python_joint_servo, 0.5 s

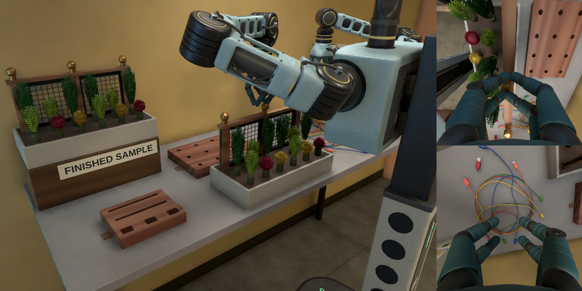R joints 107 81 -86 124 105 -106 -21, 362 -320 248, -1 1 -100, 42 91 0, 30, tips 19 -23 131, 19 23 131, -19 23 131, -19 -24 131. L joints 118 39 -96 122 -65 88 72, 345 82 249, 0 -3 -100, 99 -17 0, 0, tips 18 8 130, 19 -5 130, -19 -12 131, -19 0 127. Torso joints 668. Base. Camera -248 900 552, 63 -66 -41, -73 -69 0
right.servo_j([1.876, 1.422, -1.504, 2.157, 1.827, -1.849, -0.367])
right.gripper.move(0.030)
right.move_thumb(0.019, -0.023, 0.131)
right.move_index(0.019, 0.023, 0.131)
right.move_middle(-0.019, 0.023, 0.131)
right.move_ring(-0.019, -0.024, 0.131)
left.servo_j([2.061, 0.679, -1.668, 2.124, -1.128, 1.528, 1.257])
left.gripper.move(0.000)
left.move_thumb(0.018, 0.008, 0.130)
left.move_index(0.019, -0.005, 0.130)
left.move_middle(-0.019, -0.012, 0.131)
left.move_ring(-0.019, 0.000, 0.127)
torso.move(0.668)
base.move(0.000, 0.000, 0.000)

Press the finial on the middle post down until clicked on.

right.servo_j([1.877, 1.422, -1.504, 2.158, 1.828, -1.850, -0.367])
left.servo_j([2.062, 0.673, -1.671, 2.127, -1.133, 1.531, 1.264])
left.gripper.move(0.004)
left.move_thumb(0.018, 0.010, 0.131)
left.move_index(0.019, -0.011, 0.131)
left.move_middle(-0.019, -0.011, 0.131)
left.move_ring(-0.019, 0.014, 0.132)
